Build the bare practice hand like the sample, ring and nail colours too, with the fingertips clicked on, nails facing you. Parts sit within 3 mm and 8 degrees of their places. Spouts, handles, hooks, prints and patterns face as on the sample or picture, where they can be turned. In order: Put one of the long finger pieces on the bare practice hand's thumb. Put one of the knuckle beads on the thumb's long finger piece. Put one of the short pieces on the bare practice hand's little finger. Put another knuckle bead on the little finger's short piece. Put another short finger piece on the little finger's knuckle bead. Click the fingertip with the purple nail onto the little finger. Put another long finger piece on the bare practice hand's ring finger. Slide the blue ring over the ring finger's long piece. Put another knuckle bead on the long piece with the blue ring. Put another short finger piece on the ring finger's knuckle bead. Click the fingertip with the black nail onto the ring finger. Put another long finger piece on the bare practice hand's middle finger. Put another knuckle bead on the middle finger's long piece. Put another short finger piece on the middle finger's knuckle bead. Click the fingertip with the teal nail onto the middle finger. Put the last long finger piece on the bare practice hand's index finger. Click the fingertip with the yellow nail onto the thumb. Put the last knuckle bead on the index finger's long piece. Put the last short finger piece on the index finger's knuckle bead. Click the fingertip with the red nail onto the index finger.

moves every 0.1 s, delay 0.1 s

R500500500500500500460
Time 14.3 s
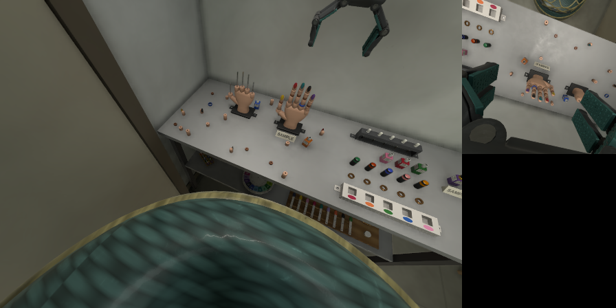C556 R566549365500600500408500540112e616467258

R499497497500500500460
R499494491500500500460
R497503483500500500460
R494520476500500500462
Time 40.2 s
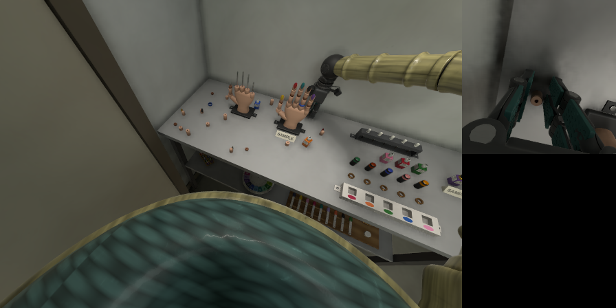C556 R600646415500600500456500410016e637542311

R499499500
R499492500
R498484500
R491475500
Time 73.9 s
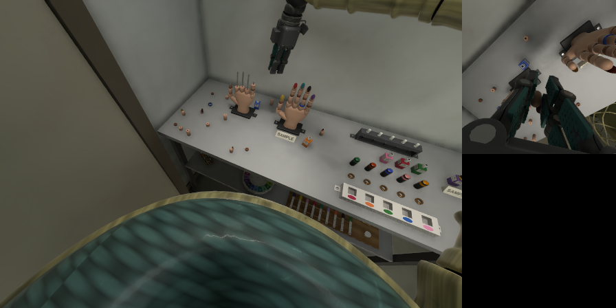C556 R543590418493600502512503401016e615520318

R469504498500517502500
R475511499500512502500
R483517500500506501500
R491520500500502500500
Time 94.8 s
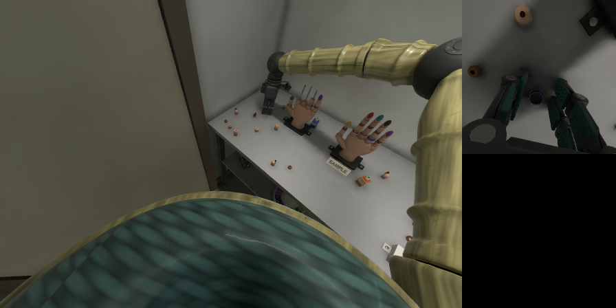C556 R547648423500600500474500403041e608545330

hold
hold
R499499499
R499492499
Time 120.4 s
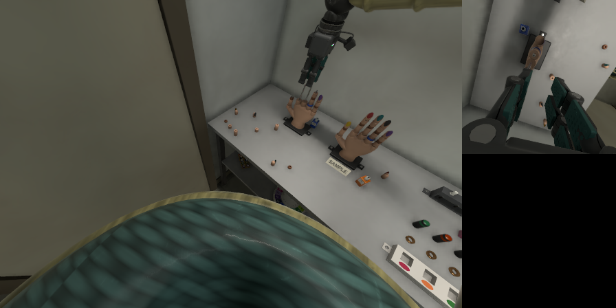C556 R572589397500600500435500424033e630506297

R461518507500481501500
R464522507500481501500
R466527507500481500500
R467528508500481500500e485519524
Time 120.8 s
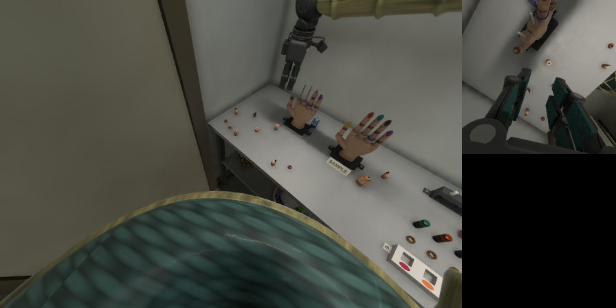C556 R552595400500600500462500407036e622510306

R469530508500481501500e486523524
R471532508501481501500e486522522
R472532508501482500500e485522521
R473532508500482500500e484523521
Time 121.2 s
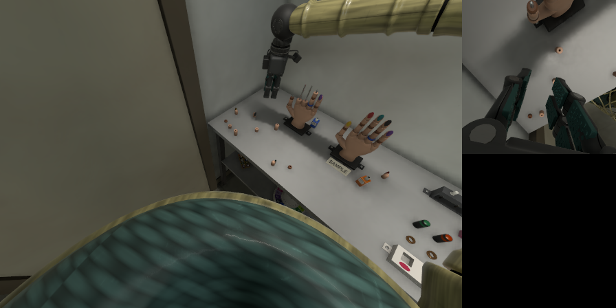C556 R539608403500600500491500400036e615519316

R473533508500481500500e484524520
R473533509501481500500
R474532509501482500500
R476531508500483501500
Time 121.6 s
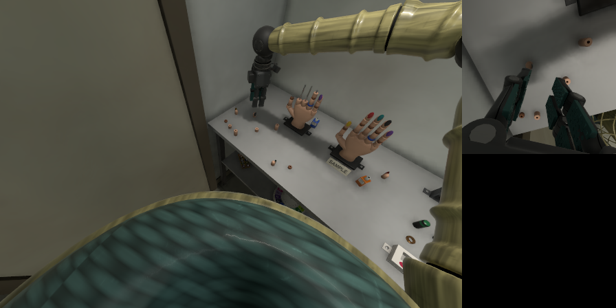C556 R528621406500600499515499401036e607529325

R484525506500489501500e489520512
R493518503e496514506
R498509501
R499503500
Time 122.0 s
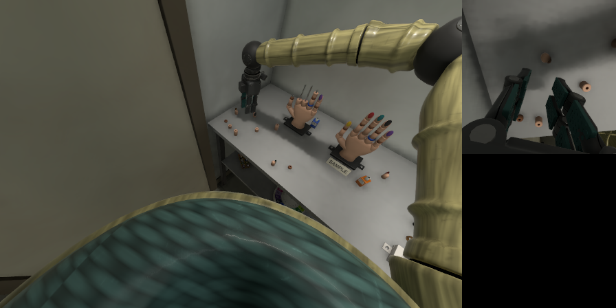C556 R520634409500600499535499406036e602537331

R499499500
hold
R501499499
hold
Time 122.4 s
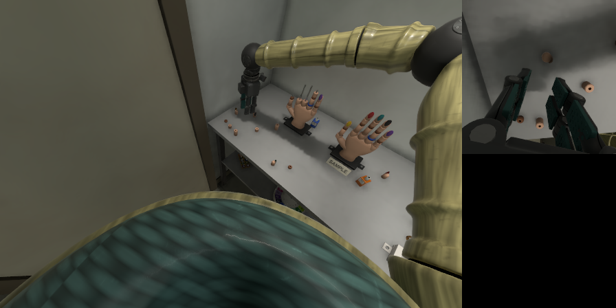C556 R519634409500600500535500406036e602537331

R503504501500501500500
R507510504500503500500
R512517505500504500500
R515522505500504500500e506512501
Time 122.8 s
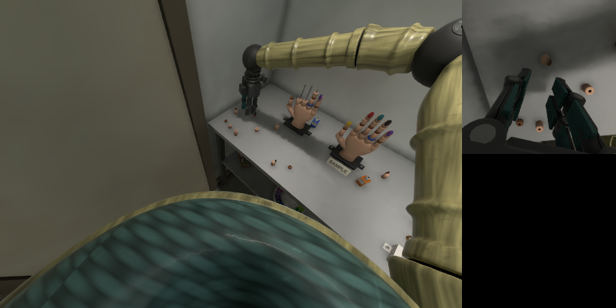C556 R521636410500600500533500405036e602538331

R512522504500504500500e505514502
R506519503e502512502
R502512501e500507502
R500505499e500503501
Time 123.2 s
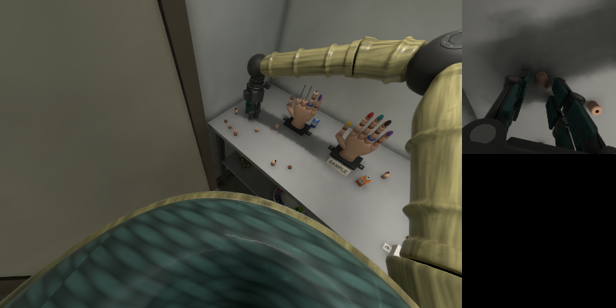C556 R526646412500600499528500404036e604544332

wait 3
R499500500500500500465
hold
R500500500
hold
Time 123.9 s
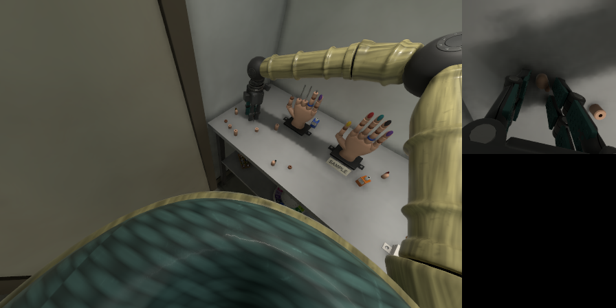C556 R526647412500600500528500404036e604545332

hold
hold
hold
hold
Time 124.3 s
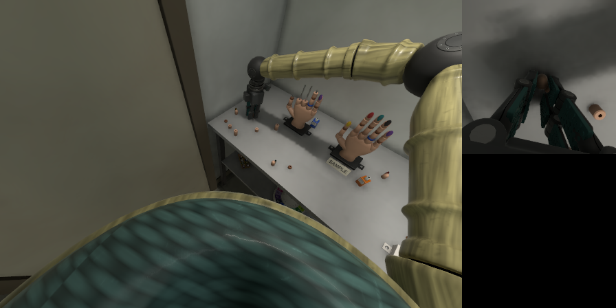C556 R526647412500600500528500404017e604545332

R500496500
R500488500
R502478499501502500500
R506469497501507499500e507480491
R512463494500512499500e511476487
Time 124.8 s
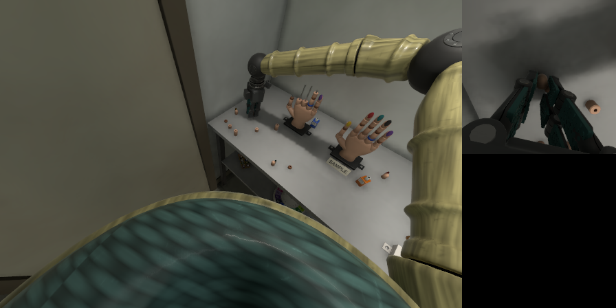C556 R526642411500600500527500404017e604541331

R518463489499516500500e515474484
R522465486500518500500e518473481
R524467484500518500500e519473479
R524469483500517499500e519474477
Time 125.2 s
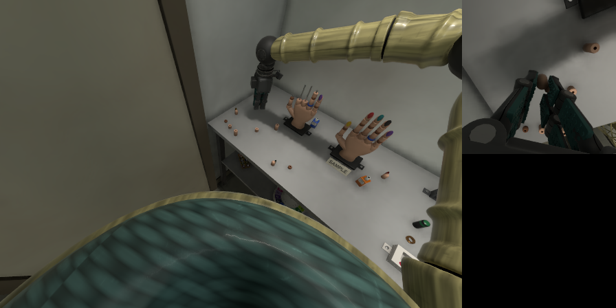C556 R534627407500600501505501400017e611530324

R526469483500518499500e519475476
R527470483500518500500
R527469483500518500500
R526469484499518499500
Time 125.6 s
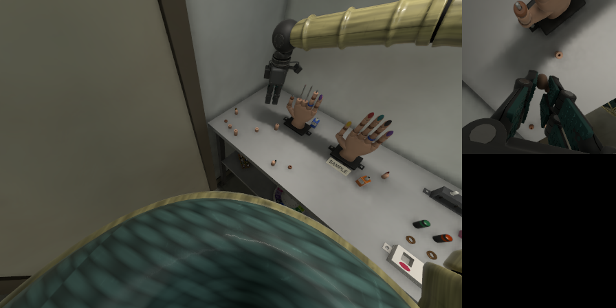C556 R545613400501600502478502402017e620519313

R526469486499518499500e515480475
R528469489500518500500e516483475
R530470491500518500500e514483475
R532471494500518500500e512484477
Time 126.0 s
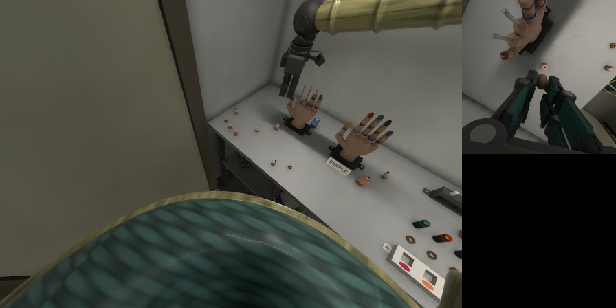C556 R557600394502600502452502412017e627509302

R534475499501518499500e511487479
R536483503501517499500e509492484
R536494508500515499500e508499490
R530503510500511500500
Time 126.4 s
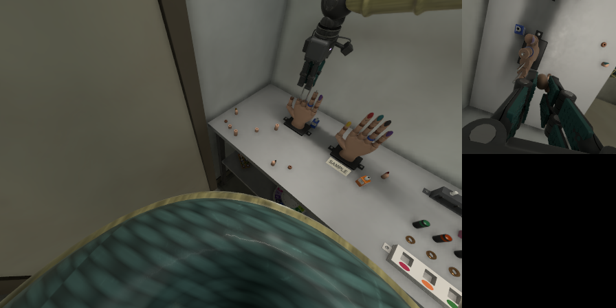C556 R572589393502600502431503428017e632504293

R518509508
R508509504
hold
hold
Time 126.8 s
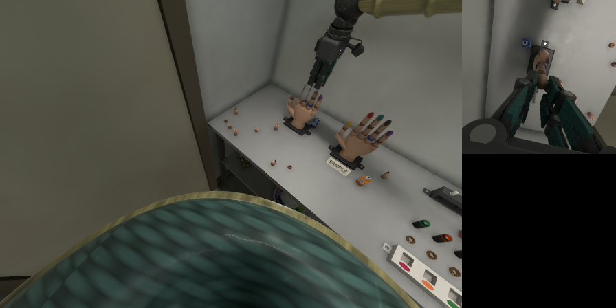C556 R581592396502600502424503435017e634506292

hold
hold
R500502500500501500500
R500504500
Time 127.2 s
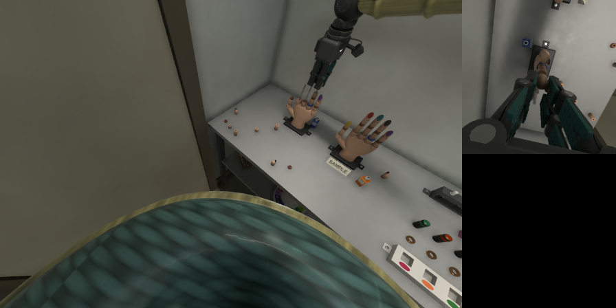C556 R581592396502600502424503435017e634506292

R500505500
R499505500
R499505500
R500505500
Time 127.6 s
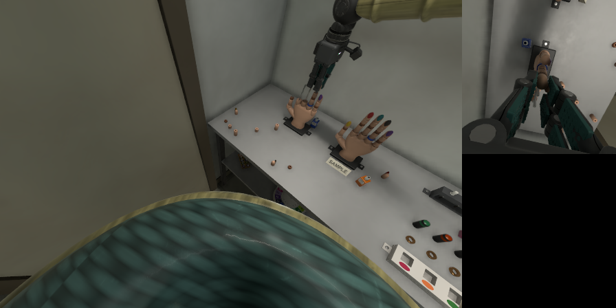C556 R581594397502600502423503436017e634506293

hold
hold
hold
R500504500
R500507500
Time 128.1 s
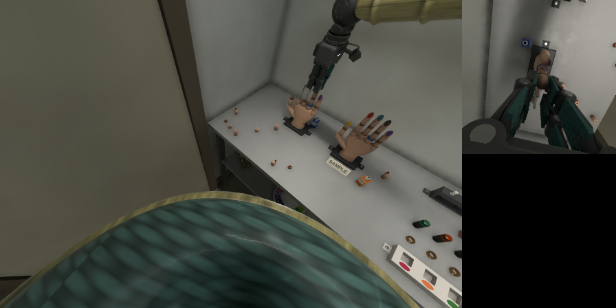C556 R581595397502600502423503436017e634507293

R500508500
R500509500
R500512500e503507502
R500513500e504508502
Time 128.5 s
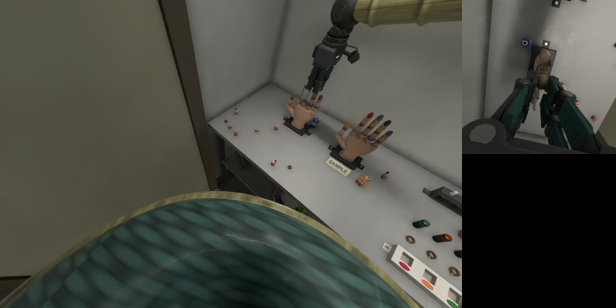C556 R581597397503600502423504436017e634507294

hold
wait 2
R500507500
R500504500
R500501500
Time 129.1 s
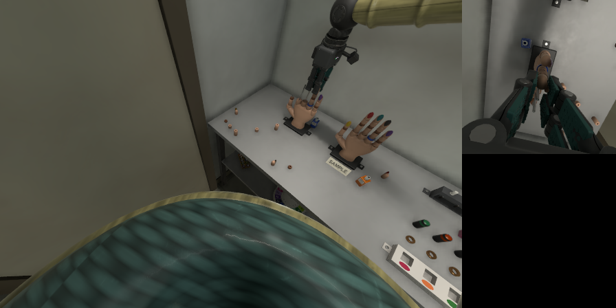C556 R581597397503600502423504436017e634508294

R500498500
hold
hold
R500498500500500500517
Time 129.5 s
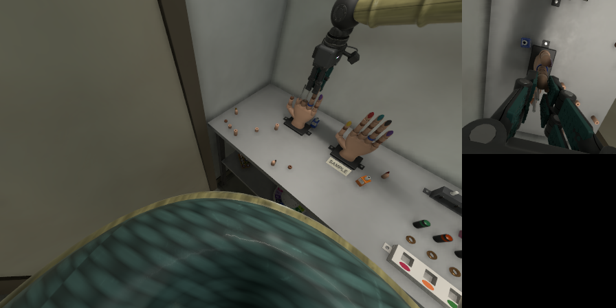C556 R581597397502600502423503436017e635508293

hold
R500491499
R498483500
R492474500e494491498
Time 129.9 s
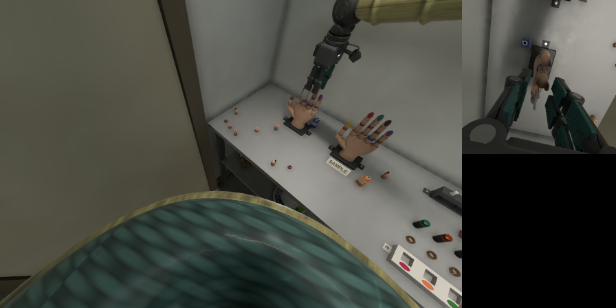C556 R581596396502600502423503436034e634507293

R483472500500497499500e491490500
R470484498499491499500e488493507
R458499496499485500503e486498513
R453511495499481500500e486503516
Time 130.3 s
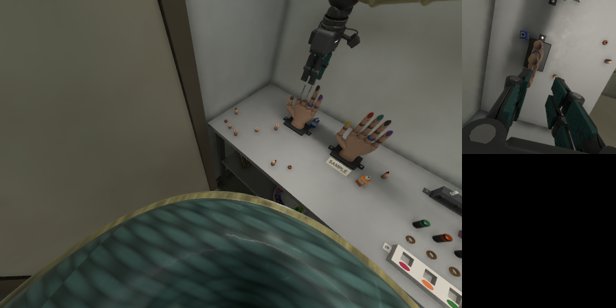C556 R571586396503600502430503429034e631503294

R455517492499481500500e487507517
R457522490499481501500
R459524490500481501500
R459526490500481501500
